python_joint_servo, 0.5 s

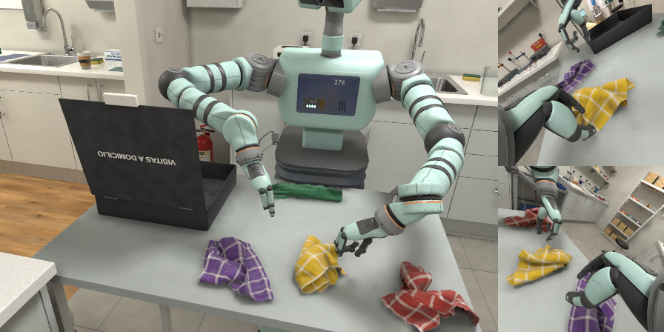R joints 82 62 -78 105 82 -51 69, 542 -110 122, -9 25 -97, 94 34 0, 18, tips 13 18 104, 13 61 105, 5 37 62. L joints 74 29 -53 45 130 -85 -27, 598 79 64, -21 -9 -97, -26 97 -4, 16, tips 13 -20 104, 13 -59 105, 5 -37 62. Torso joints 251. Base. Camera 1310 -8 598, -89 -18 -43, -20 98 1
right.servo_j([1.429, 1.079, -1.359, 1.826, 1.438, -0.882, 1.197])
right.gripper.move(0.018)
right.move_thumb(0.013, 0.018, 0.104)
right.move_index(0.013, 0.061, 0.105)
right.move_middle(0.005, 0.037, 0.062)
left.servo_j([1.293, 0.511, -0.921, 0.786, 2.278, -1.487, -0.474])
left.gripper.move(0.016)
left.move_thumb(0.013, -0.020, 0.104)
left.move_index(0.013, -0.059, 0.105)
left.move_middle(0.005, -0.037, 0.062)
torso.move(0.251)
base.move(0.000, 0.000, 0.000)

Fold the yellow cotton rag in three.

right.move_index(0.012, 0.061, 0.105)
right.move_middle(0.005, 0.037, 0.063)
left.servo_j([1.316, 0.465, -0.891, 0.749, 2.276, -1.619, -0.732])
left.move_thumb(0.012, -0.020, 0.104)
left.move_index(0.013, -0.060, 0.106)
